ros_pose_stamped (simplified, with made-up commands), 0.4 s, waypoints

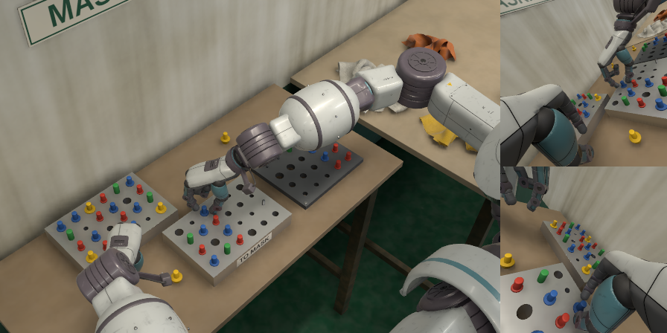R 729 328 885, 4 4 -100, 75 66 6, 12, tips 21 36 153, 23 80 155, 9 56 89. L 649 567 944, 20 -12 -97, -84 49 -23, 11, tips 21 -36 153, 23 -80 155, 9 -54 93. Base. Camera -91 840 2031, 54 -43 -72, -61 -79 1
right_pose: {position: {x: 0.7291, y: 0.3283, z: 0.8848}, orientation: {x: 0.412, y: 0.911, z: 0.028, w: 0.010}}
right_gripper: {position: 0.0115}
right_thumb: {thumb_x: 0.0213, thumb_y: 0.0360, thumb_z: 0.1529}
right_index: {index_x: 0.0231, index_y: 0.0802, index_z: 0.1545}
right_middle: {middle_x: 0.0089, middle_y: 0.0555, middle_z: 0.0888}
left_pose: {position: {x: 0.6487, y: 0.5666, z: 0.9443}, orientation: {x: -0.495, y: 0.861, z: -0.101, w: 0.059}}
left_gripper: {position: 0.0105}
left_thumb: {thumb_x: 0.0212, thumb_y: -0.0361, thumb_z: 0.1530}
left_index: {index_x: 0.0235, index_y: -0.0796, index_z: 0.1545}
left_middle: {middle_x: 0.0086, middle_y: -0.0544, middle_z: 0.0925}
base: {forward: 0.0000, left: 0.0000, turn_left: 0.000}

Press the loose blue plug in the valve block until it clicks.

right_pose: {position: {x: 0.7402, y: 0.3389, z: 0.9119}, orientation: {x: 0.411, y: 0.910, z: 0.055, w: 0.025}}
right_gripper: {position: 0.0119}
right_thumb: {thumb_x: 0.0214, thumb_y: 0.0357, thumb_z: 0.1534}
right_index: {index_x: 0.0229, index_y: 0.0798, index_z: 0.1550}
right_middle: {middle_x: 0.0083, middle_y: 0.0557, middle_z: 0.0915}
left_pose: {position: {x: 0.6489, y: 0.5660, z: 0.9445}, orientation: {x: -0.495, y: 0.861, z: -0.101, w: 0.059}}
left_gripper: {position: 0.0100}
left_thumb: {thumb_x: 0.0214, thumb_y: -0.0359, thumb_z: 0.1529}
left_index: {index_x: 0.0233, index_y: -0.0800, index_z: 0.1544}
left_middle: {middle_x: 0.0081, middle_y: -0.0539, middle_z: 0.0926}
base: {forward: -0.0001, left: 0.0001, turn_left: 0.000}
